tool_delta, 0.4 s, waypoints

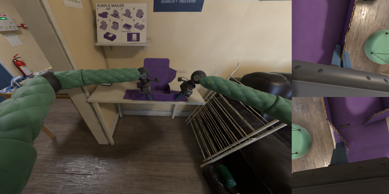R 241 472 590, -46 88 8, 6 -6 100, 0. L 34 476 591, 27 96 -1, -6 0 -100, 3. Base. Camera 502, 0 62 79, 100 0 0

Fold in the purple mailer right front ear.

R534540524512497506501 L498501509500500500497
